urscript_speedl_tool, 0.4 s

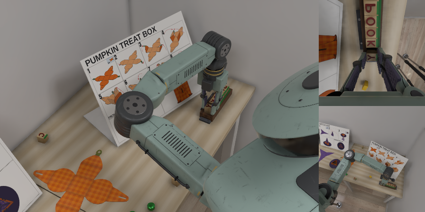R 168 971 1021, 1 100 0, 85 -1 -53, 27. Base. Camera 1021, 0 69 72, 100 0 0

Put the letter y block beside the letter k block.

speedl(in_tool([0.017, 0.002, 0.008, 0.00, 0.00, 0.02]), a=5)
rq_move(208)
set_base([0.000, 0.000, 0.000])
